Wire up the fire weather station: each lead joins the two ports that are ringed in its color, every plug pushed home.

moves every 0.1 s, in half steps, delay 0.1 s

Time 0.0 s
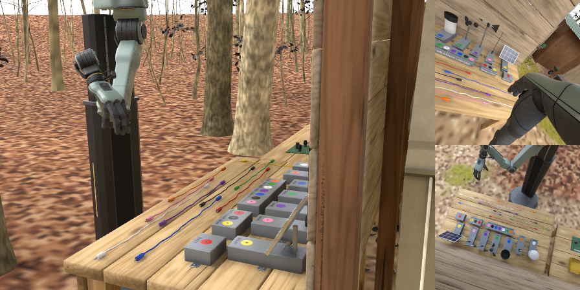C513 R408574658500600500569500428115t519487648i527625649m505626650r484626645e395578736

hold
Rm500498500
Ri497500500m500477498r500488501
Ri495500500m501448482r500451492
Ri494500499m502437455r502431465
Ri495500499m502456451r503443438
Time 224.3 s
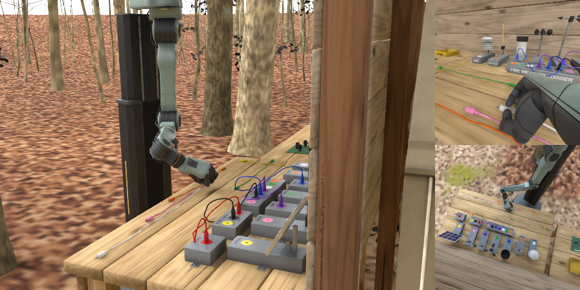C513 R488648725527582551593492463000t522541629i524567631m508552583r487549574e444593788

Rm500500496r500501497
R502498502500500502500
R515486508495498507500m500501498r500501498
R531472515490496512500
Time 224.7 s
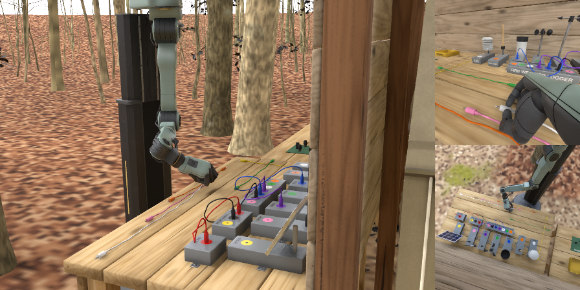C513 R488648725527582551593493463000t522541629i524567631m508552578r487550570e444593788

R550466525484494515500
R565470530479492519500m500501499r500501499
R568474534477492520500t501505498i501494497
R568476532476492516500
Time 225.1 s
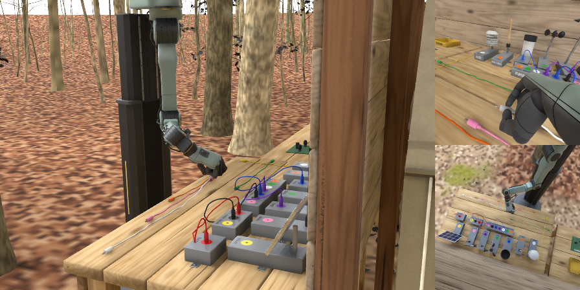C513 R498642729514590542595501468001t522541629i524567631m508554576r487551568e444593795

R565480530476492514500t501506497i501493496
R565482530476492514500t501507497i502492496
R564484533475494510500t501508496i502491495
R564486533475494508500t501509496
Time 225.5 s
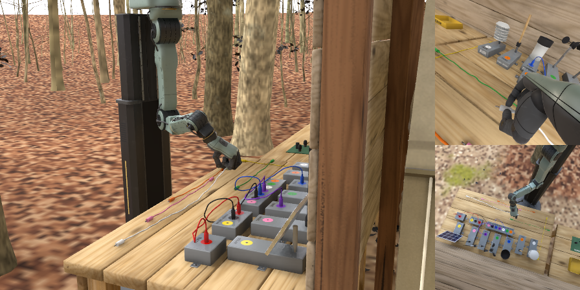C513 R510638734500596527596507473001t522541629i524567631m508554576r487551568e442593799

R564488533475492508500t501510495i501490494
R566488532473490508500
R566488532473492506500i502490494
R568488534470492505500
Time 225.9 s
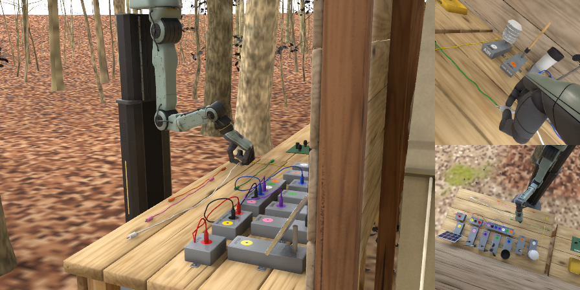C513 R526635741490599505597511478001t522541629i524567631m508554576r487551568e441593798

R570490536470490503500
R572490535470488503500
R577490537468486501500
R581492540465486499500t501508496i502492495r500500499
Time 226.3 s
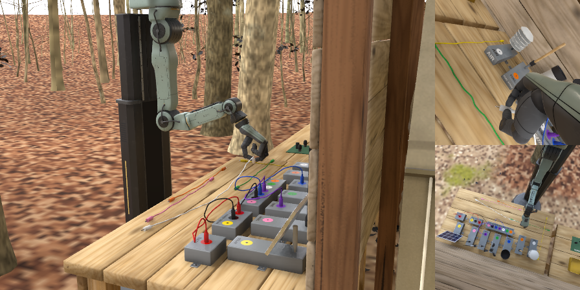C513 R542632747486597481598511482001t522541629i524567631m508554576r487551568e444593795

R586492545463484498500
R588494545463482496500t501509496i502491495
R590496545463480494500t501510495i501490494
R592498542462478492500
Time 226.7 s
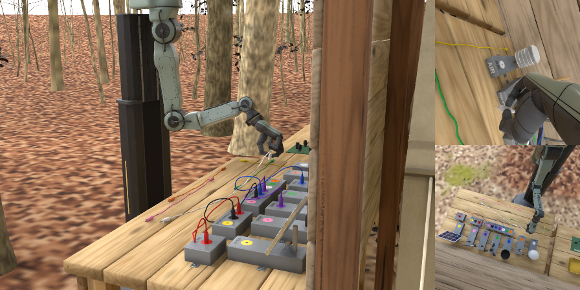C513 R561630755490588453599507491001t522541629i525567631m508554576r487551567e453593794

R589500541464478491500i502490494
R589502539466476489500
R588508535466474487500
R588514531468474487500
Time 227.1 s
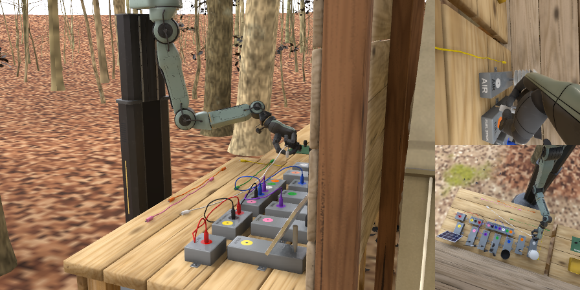C513 R582629763504571430600501507001t522541629i524567631m508554576r487551567e464591796

R572520519474478490500
R552526506483484493500
R526522498491490495500
hold
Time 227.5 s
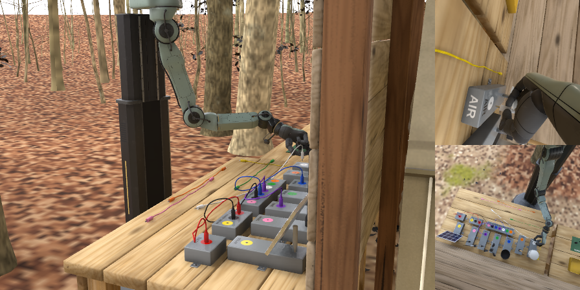C513 R599632767520555419597497522001t522541629i524567631m508554576r487551567e473589797

R497502494t501509496i502491495
Rt501506497i502493496
Rt501505498i501495497
hold
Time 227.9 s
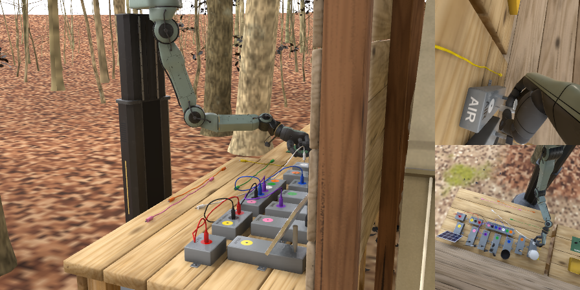C513 R600633767522553418597497524001t522541629i525567631m508554576r487551567e473589797

R500502498
R500502498
hold
hold
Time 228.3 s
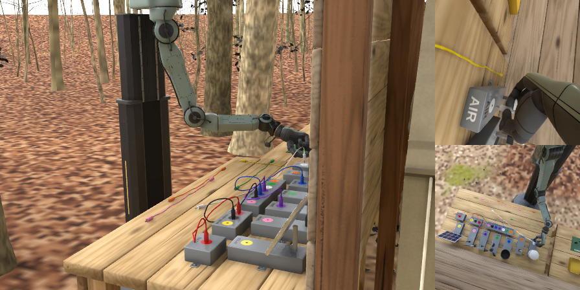C513 R600634767522554419597497524001t523541629i525567631m508554576r487551567e473589797

R500504500498500500500
R500506500496500503500
R500506500496500503500
R500508500498500500500
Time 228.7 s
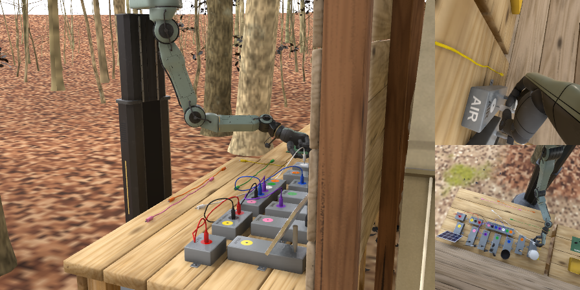C513 R600635767522552418597498524001t523541629i525567631m508554576r487551567e474589797

R500510500
R500508500
R500506500
hold
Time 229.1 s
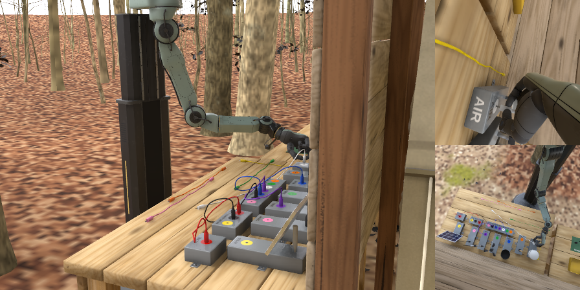C513 R600636767522552417597498524001t522541629i525567631m508554576r487551567e474589797

Ri501494497
Rt501506497
R500502498502500500500t501509496i502491495m500500501r500500501
R500504498513500494500t502516492i503485491m500499502r500500502
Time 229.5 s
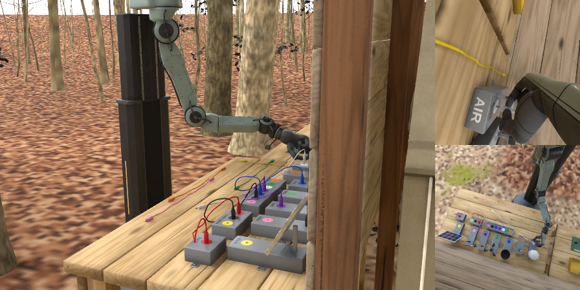C513 R600637767522552417597498524001t522541629i525567631m508554576r487551567e474589797

R499504496526502488500t503523487i505478485
R497504496532502485500t504525485i505476482m500500499
R497506496532500485500t505526485i505475482r500500499
R502508498521500489500i506475481
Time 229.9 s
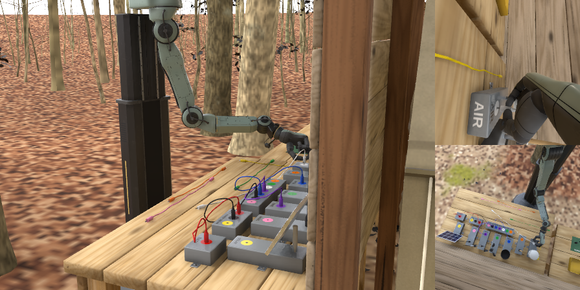C513 R600638767526564428596485522000t521541628i524567632m508554577r487551569e471590796

R504508499
R502512502
R502518502
R502522500
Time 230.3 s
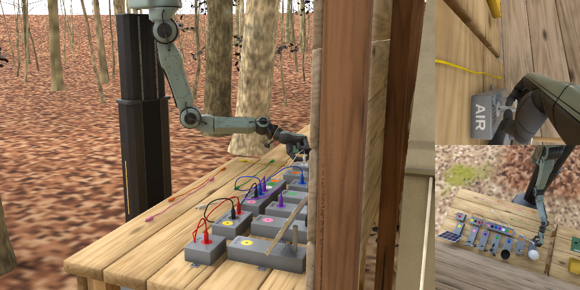C513 R600638766529567432596480521000t520541629i524567632m508554576r487551568e469590795

R502524500
R502526500
R502526500
R502526498
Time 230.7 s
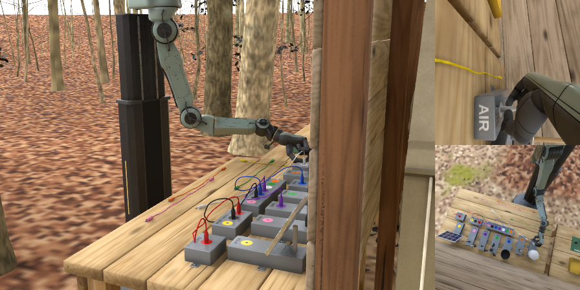C513 R600640767529567432596480521000t519541628i524567632m508554576r487551568e470590795

hold
hold
R500514498t504514494i503486492
R498504500t501500500i500499500
R498502500500500500500t500499500i499500500
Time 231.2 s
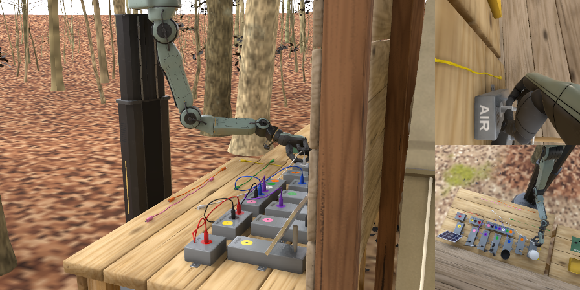C513 R600640767529567432596480521000t519542628i525567632m508554576r487551568e470590795

R498500500t500500499i499500500
R495492507506500501500
R495484517513500504500t500499500i500501500
R491472532519500505500t500495501i499504499
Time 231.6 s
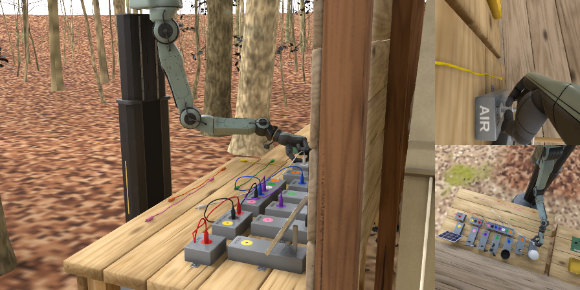C513 R599640768529569434596480521001t519541628i524569633m508554576r487551568e469590795

R487462549521500505500t501492501i498510498m500499505r500498504
R484454563519500505500t503490500i499511498m500498508r500497507
R480446566515502504500t503490500i499511499m500498509r500497508
R480432542518512497500t502489501i499510500m500500507r500499507
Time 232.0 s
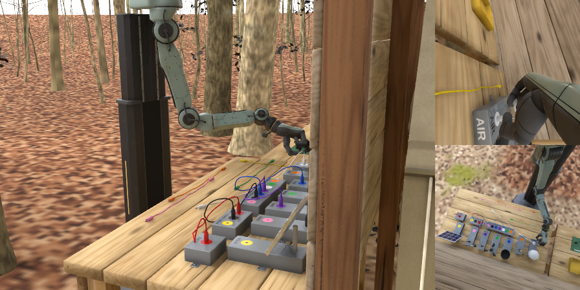C513 R597632778527579444596480518013t520533628i523577631m508552581r487549572e466591796

R477420510523524490500t499489506i499510500m500501505
R466416487530534485500t498489512i498510506r500501503
R450416477534542483500t498490515i498506509
R439422469536544482500t499491513i498505512r500500501
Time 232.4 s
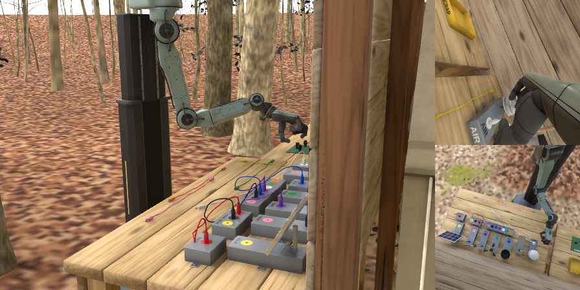C513 R591616783524586455596472499034t520519635i522591633m508552589r487548579e463591797

R429430462536546482500t501496508m500500501
R424442453534548483500t500500502i499505505
R421448448532548483500t499501499i500503503
R420456444530548485500t499501497
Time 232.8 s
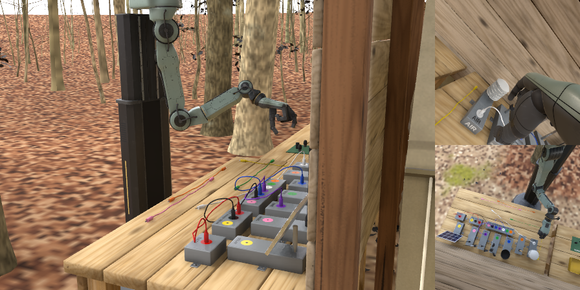C513 R576601777525592471584465459045t520511648i519597645m508552589r487548580e455593796

R418464442528550486500t498501498
R417470438528552486500t500500499
R417476434526552486500
R419484432524552486500
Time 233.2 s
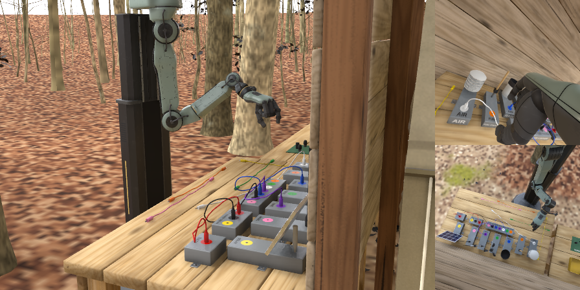C513 R558592766529594483558469425044t518513646i519599647m508552590r487548580e447593795

R420488429522554488500
R422494427521556489500
R424500425518556487500
R423506423516556487500
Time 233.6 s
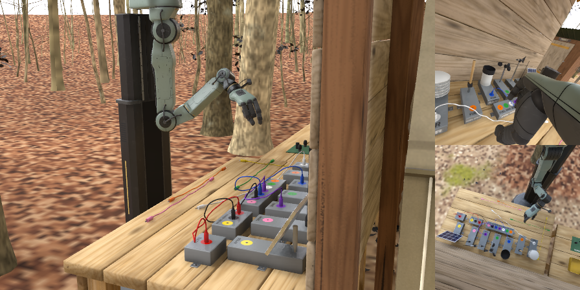C513 R540590751534593488521480404044t519512646i520599647m508552590r487548580e441593796

R425510423515558490500
R431516422513560490500
R435522419511560492500
R437528419509560493500
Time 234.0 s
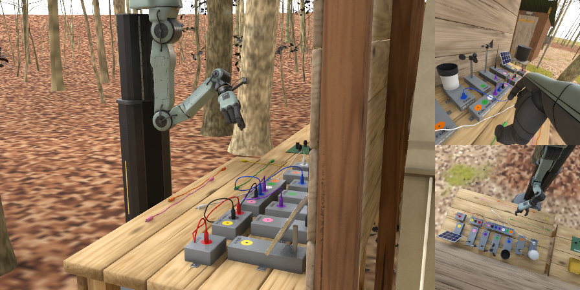C513 R524592735538591485479493403044t519512646i520599647m508552590r487548580e439593797

R441530418505560493500
R443534420503562493500
R447540419501562496500
R453544418500562498500
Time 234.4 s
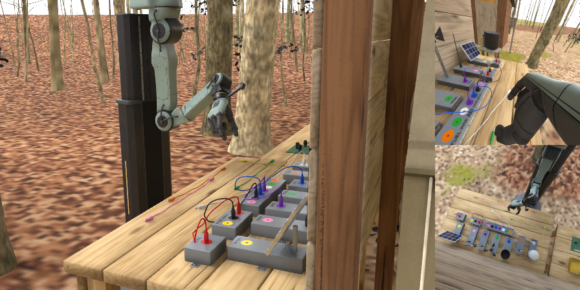C513 R511598718535590475439502421044t519512646i520599647m508552590r487548580e443593796

R457548420498560498500t500501499i500499497
R461554421496560501500t501504493i501495491
R466556422494560503500t502508487i502493486
R471556428492558503500t502509485i502492487
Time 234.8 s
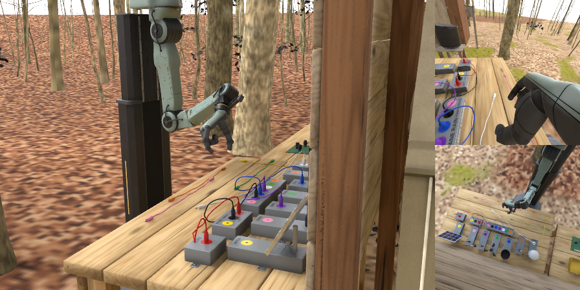C513 R501609700522590462411503455041t520514644i520596643m508552590r487548580e452593789

R475556433492554503500t502510490i502492493
R481556440493548505500t501509496i501496498
R486552450493544507500t500502499i500496500
R491550455493540507500i500496500
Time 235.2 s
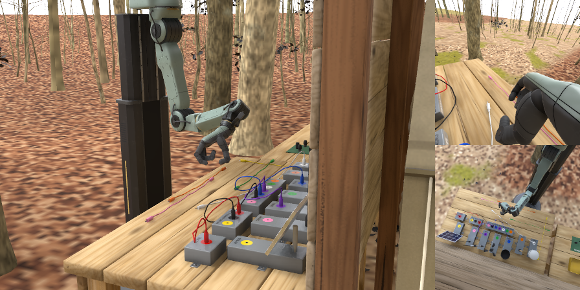C513 R494621685503588452400500494023t522527629i523586630m508552590r487548580e463590777

R494546460493534507500
R495542468493530505500t500503500
R498540474493528505500t500502500i500499500
R499540478495526505500t500501500
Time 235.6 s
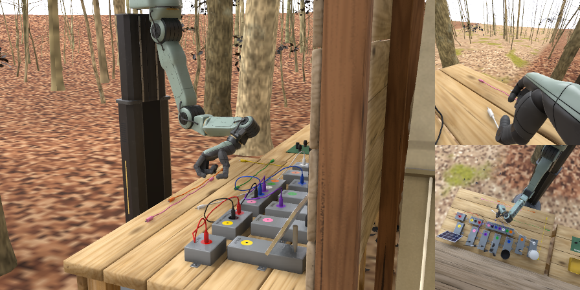C513 R492632677484585449403495522022t522527629i523582630m508552590r487548580e473585765

R499544482497520505500t500502500
R500542488499514504500t500502499i500498499m500500499r500500499
R499522494498508502500t500502500i500501500m499500500r499500500
R500504500i500501500r499500500
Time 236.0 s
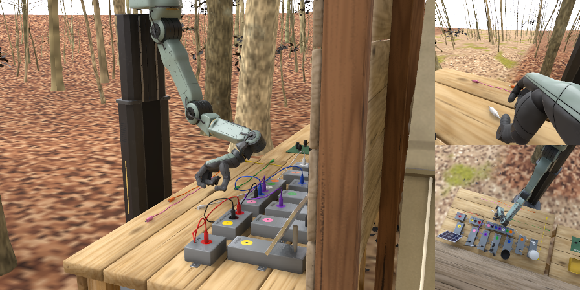C513 R491641672472582450408491538018t522530629i523581630m508553589r487548580e481578755

Rr500500501
Rr501500500
hold
hold
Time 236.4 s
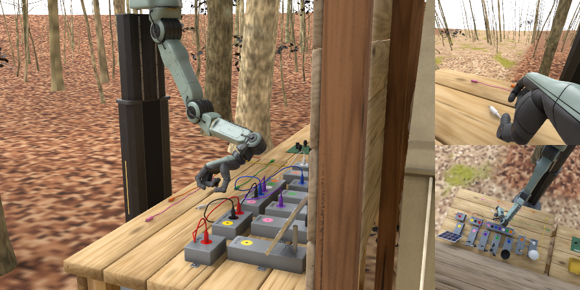C513 R491642672471581449408492539018t522531629i523582630m507552589r486548580e481577754

hold
R500500502
hold
hold
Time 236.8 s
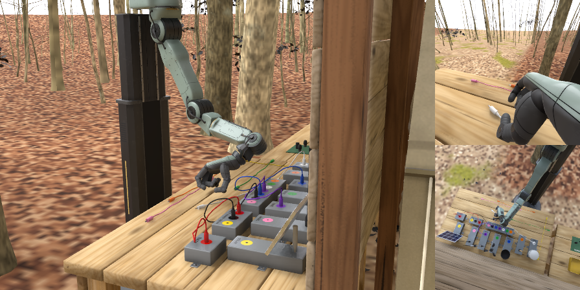C513 R491642672471582450408492539018t522531629i523582630m507552589r487548580e481577754

R493506493
R485514484
R478522473
R471528468500500498500
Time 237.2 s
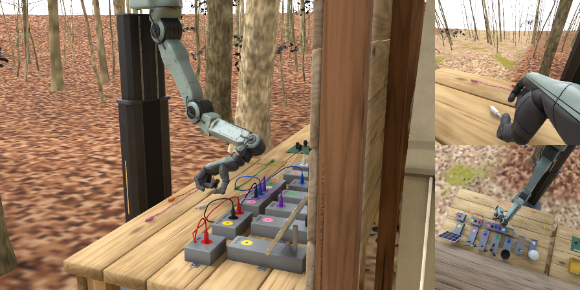C513 R489643671471582450408492539018t522531629i523582630m507552590r487548580e481577753

R471532468
R476530473
R485524482
R491520491
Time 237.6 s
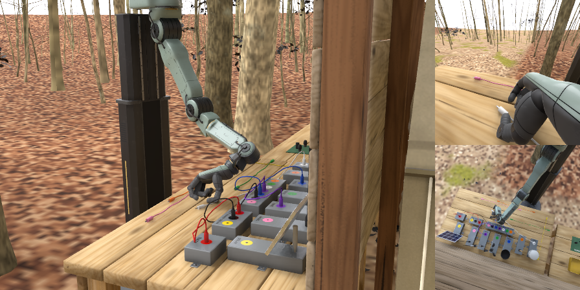C513 R483650664472582450408492539018t522531629i523582630m507552590r487548580e481574747

R497514496
R500510498t500502500i500499501
R498508500t500505500i500496501
R500504500i500495500
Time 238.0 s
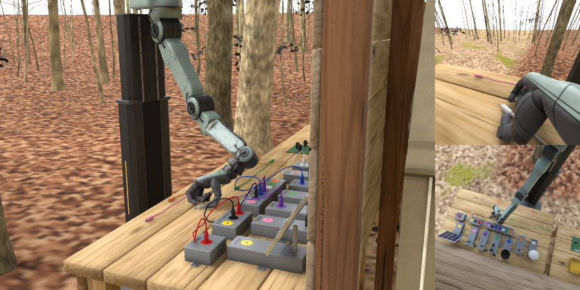C513 R482653663472582449408492539018t522531629i523582630m507552590r487548580e482571744

Ri500494500
Ri501494500
R500500500t500501500i501494500
Rt500502500i501494500
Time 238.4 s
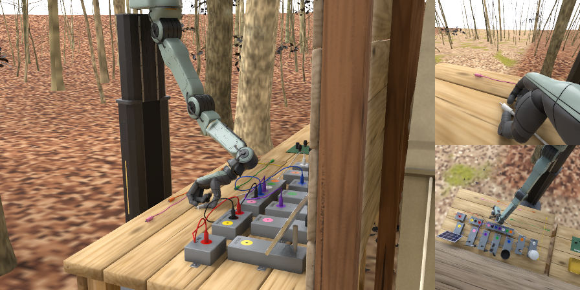C513 R482654663472582450408492539009t522536629i523576631m507552589r487548580e483571744

Rt500503500i500494500
Rt500503500i500494500
Rt500503499i501494499
Rt500500499i500498498
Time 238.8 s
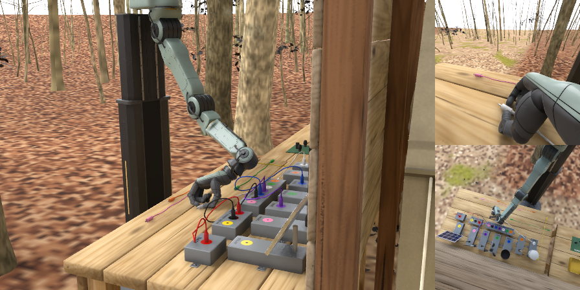C513 R482654663472582450408492539003t522538629i524569632m507552589r487548580e483571744

Rt501502498i501496497m501500498r500500498
Rt501506497i501494496m501500496r500500496
R500494500t501507497i501494497
R500486500i501493498m500500496r500500496
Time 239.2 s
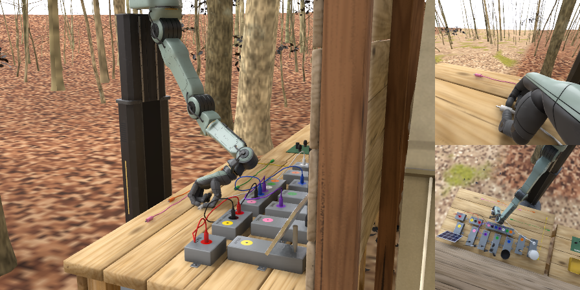C513 R482654663472582450408492539001t522539628i525566630m508552587r487548577e483571744

R500474500t501504499i501496499m500500496r500500497
R498468502m500500496r500500497
R498478502i501496497m500500496r500501497
Rt501506498i501495497m500500496r500501497
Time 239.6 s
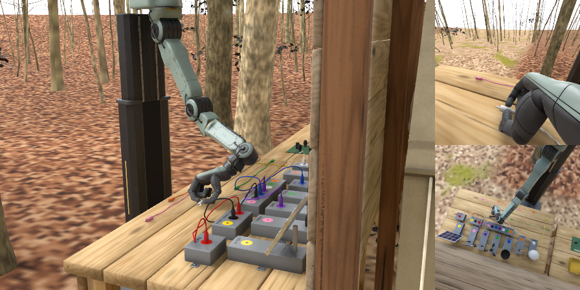C513 R482649663472582450408493539001t523539628i525566631m508553582r487548573e480574747

Rt500505498m500500496r500501497
Rt500504499i500496498m500501497r500501497
R500496498502498500500
R500478500506490499500m500501499r499502499
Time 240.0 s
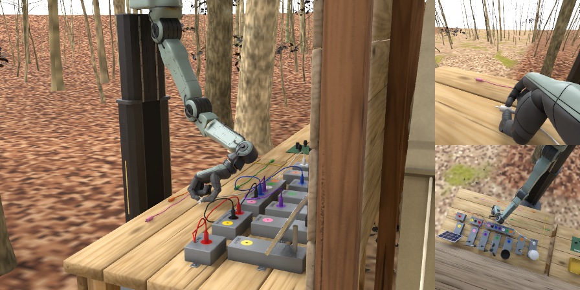C513 R482648663472582450408492539001t522539628i525566631m508553577r487550569e480574747

R500460500510484498500t501504498
R502450502514476500500
R502446502518468499500t501506498i501495497
R504444501520464499500t501507497i501493496
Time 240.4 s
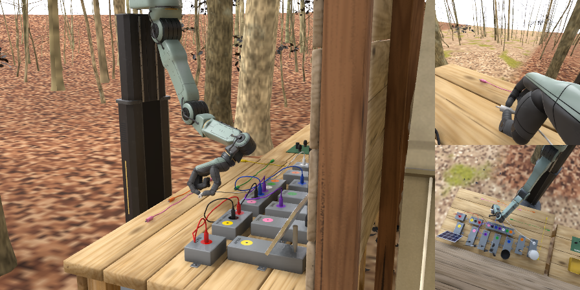C513 R482641663479586453404491527002t522539629i525566631m508554576r486552568e475579753

R507438503520460501500t501508497r500500499
R511430504521456503500t501509496i502491495
R515426506523454503500
R519424507523450505500t501511496i502489495
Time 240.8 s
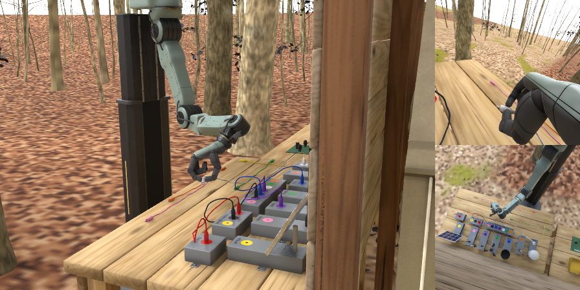C513 R484629664491592462401490500002t522539629i525566631m508554576r486552568e469584761

R522422509521448507500
R526424510520446509500
R530426512518446509500
R535428515516446510500
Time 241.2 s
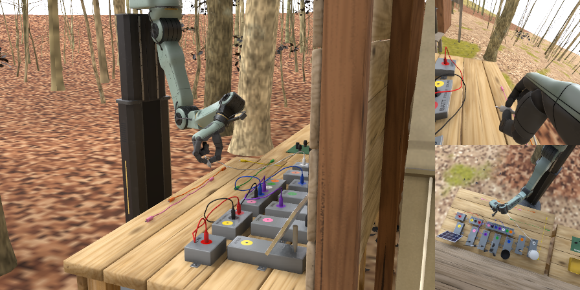C513 R490610667500598478411490455001t522540629i525566632m508554576r486552567e467585763

R537430517514446512500
R541432518514446512500
R546436521512446514500
R550440525508446515500
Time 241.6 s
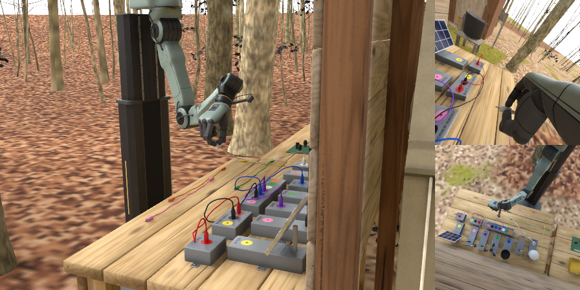C513 R498595671498599489438491422001t522540629i524566632m508554576r486552567e470585762

R557446528506444515500
R559454531507444517500t502510495i502490494
R566466534503446518500t502511495i502490493
R570480536501446518500t502510495i502490494
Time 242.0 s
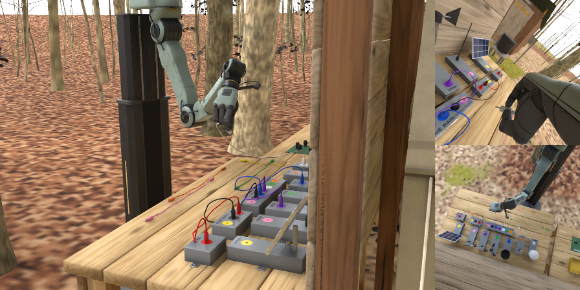C513 R510583677489599492477490403001t522540629i524566632m508554576r486552567e475583761

R571498538499446518500t501511495
R571514540497448519500t501511495i502490494
R567532538495448521500
R562544535493448521500
